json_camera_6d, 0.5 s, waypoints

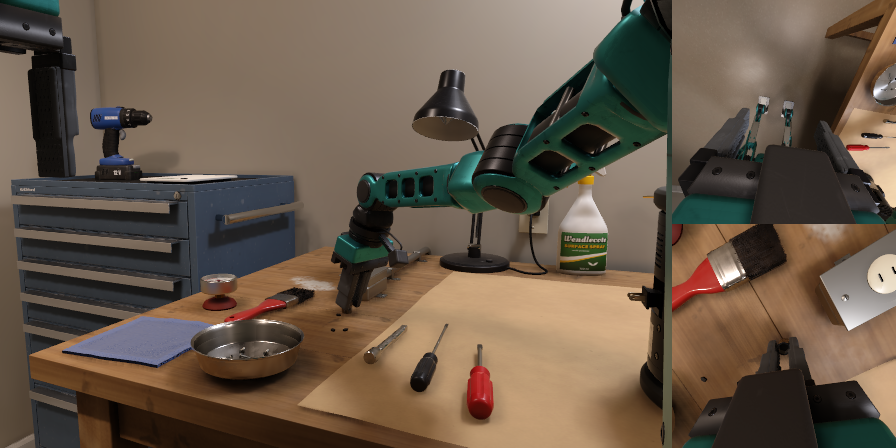R 23 134 947, -23 90 37, 72 -10 69, 17. L -222 -38 330, 1 99 14, 44 -13 89, 94. Camera 1052, -1 -99 -14
{"right": {"position": [0.023, 0.134, 0.947], "rotation": [-0.656, -0.429, 0.621, 0.718, -0.101, 0.688], "gripper": 0.017}, "left": {"position": [-0.222, -0.038, 0.330], "rotation": [-0.899, -0.055, 0.435, 0.439, -0.130, 0.889], "gripper": 0.094}}

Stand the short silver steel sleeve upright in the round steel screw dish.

{"right": {"position": [0.022, 0.121, 0.945], "rotation": [-0.656, -0.429, 0.621, 0.718, -0.102, 0.689], "gripper": 0.000}, "left": {"position": [-0.222, -0.038, 0.330], "rotation": [-0.899, -0.055, 0.435, 0.439, -0.130, 0.889], "gripper": 0.094}}
